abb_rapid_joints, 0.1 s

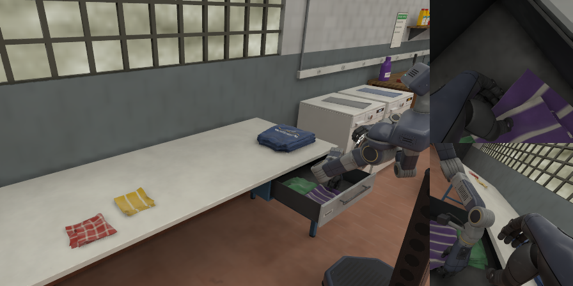R joints 68 26 -22 110 93 -113 -51, 361 -260 931, 24 44 -87, 40 77 50, 52, tips 15 14 124, 21 81 126, 5 81 125, -12 81 122, -27 83 109. L joints -8 50 -75 63 51 -76 -21, 389 -90 657, 0 48 -88, -1 88 48, 26, tips 15 -26 124, 21 -68 125, 4 -67 125, -13 -67 122, -28 -69 109. Torso joints 490. Base. Camera -355 1397 1611, 72 -57 -40, -62 -79 0
T_ROB_R: MoveAbsJ [67.9,26.1,-21.8,110.0,93.0,-113.3,-50.9], vmax, fine, tool0;
T_ROB_R: g_MoveTo 52.2;
T_ROB_R: Set_thumb [14.9,13.7,124.5];
T_ROB_R: Set_index [20.7,80.8,125.6];
T_ROB_R: Set_middle [4.5,81.0,125.5];
T_ROB_R: Set_ring [-12.3,80.9,121.8];
T_ROB_R: Set_little [-27.4,82.6,108.8];
T_ROB_L: MoveAbsJ [-8.4,50.1,-75.2,63.3,51.3,-75.6,-21.3], vmax, fine, tool0;
T_ROB_L: g_MoveTo 26.0;
T_ROB_L: Set_thumb [14.9,-26.3,124.3];
T_ROB_L: Set_index [21.1,-67.5,125.4];
T_ROB_L: Set_middle [4.0,-67.0,125.2];
T_ROB_L: Set_ring [-12.8,-67.4,122.0];
T_ROB_L: Set_little [-28.0,-69.4,109.5];
Set_torso [490.5];
Set_base [0.0,0.0,0.0];

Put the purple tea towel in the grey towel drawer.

T_ROB_R: g_MoveTo 52.1;
T_ROB_R: Set_thumb [15.0,13.3,124.5];
T_ROB_R: Set_index [20.8,81.1,125.6];
T_ROB_R: Set_middle [4.5,80.8,125.4];
T_ROB_R: Set_ring [-12.3,81.0,121.8];
T_ROB_R: Set_little [-27.6,83.0,108.9];
T_ROB_L: MoveAbsJ [-9.6,50.1,-74.2,62.2,51.6,-74.1,-21.6], vmax, fine, tool0;
T_ROB_L: g_MoveTo 26.1;
T_ROB_L: Set_thumb [15.5,-26.1,124.3];
T_ROB_L: Set_middle [4.0,-66.9,125.1];
T_ROB_L: Set_ring [-12.7,-67.5,122.0];
T_ROB_L: Set_little [-28.0,-69.5,109.5];
Set_base [0.2,0.0,0.0];
